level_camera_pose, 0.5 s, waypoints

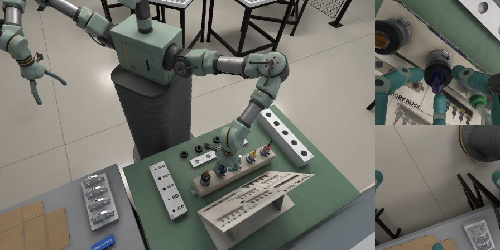R -655 726 740, 0 100 0, 87 0 -49, 142, tips 0 -82 147, 71 41 147, -71 41 147. L 165 890 426, 0 100 0, -9 0 100, 41, tips 0 29 147, 22 -16 146, -26 -11 146. Base. Camera 1044, 1 80 59, 100 -1 0
R336681435500600500587500451142t500500500i500500500m500500500 L541723356500600500491500600041t500500500i500500500m500500500 B500500500

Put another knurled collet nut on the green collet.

L541707357500600500492500600059t500508500i510497500m493493501 B500500499
